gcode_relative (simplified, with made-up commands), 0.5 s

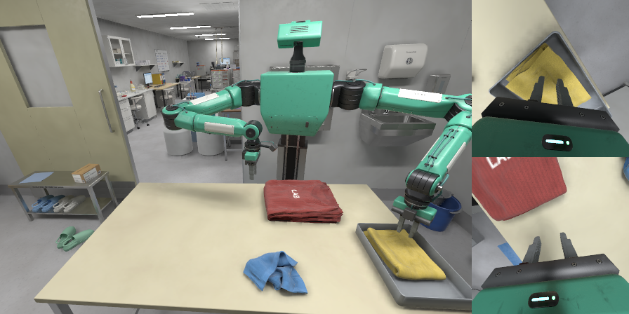R 383 -136 200, 0 1 -100, 100 4 0, 41. L 442 458 74, 3 1 -100, 57 82 2, 26. Base. Camera 1206 69 679, -86 -30 -42, -31 95 -4

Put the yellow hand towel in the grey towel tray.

T2 G91 G1 X-12.9 Y5.4 Z-3.6 A0.6 B-0.3 C-18.1 S19.7
